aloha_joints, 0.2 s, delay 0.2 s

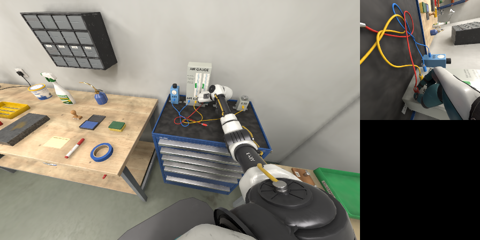R joints 42 35 61 54 -61 -90, 642 -506 54, 54 -38 -75, 57 82 0, 1, tips 16 35 124, 17 57 126, 7 45 63, -10 43 56, -22 42 51. Torso joints 427. Base. Camera 63 -38 574, 65 -32 -69, -44 -90 0
[0.735, 0.606, 1.064, 0.941, -1.065, -1.563, 0.01, 0.016, 0.035, 0.124, 0.017, 0.057, 0.126, 0.007, 0.045, 0.063, -0.010, 0.043, 0.056, -0.022, 0.042, 0.051, 0.427, 0.000, 0.000, 0.000]

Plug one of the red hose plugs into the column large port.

[0.786, 0.604, 0.982, 0.960, -1.060, -1.628, 0.00, 0.019, 0.067, 0.109, 0.022, 0.024, 0.109, 0.006, 0.045, 0.064, -0.010, 0.043, 0.056, -0.021, 0.041, 0.051, 0.427, 0.000, 0.000, 0.000]
